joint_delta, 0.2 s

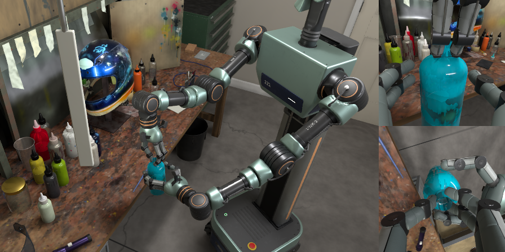R joints 61 -14 46 6 -107 -97, 656 -57 990, -4 21 -98, -36 91 21, 8, tips 0 -13 145, 12 12 147, -12 12 147. L joints 44 -5 33 84 -76 -12, 655 -41 947, 16 -98 -10, -99 -16 0, 77, tips 0 47 145, 12 -47 147, -12 -47 147. Torso joints 732. Camera 1066 714 1845, -46 -64 -62, -84 53 7

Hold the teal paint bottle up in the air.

R500500502501499500492t500520491i500485493m500484493 L498499503498501501494t500499500i500505500m500505500
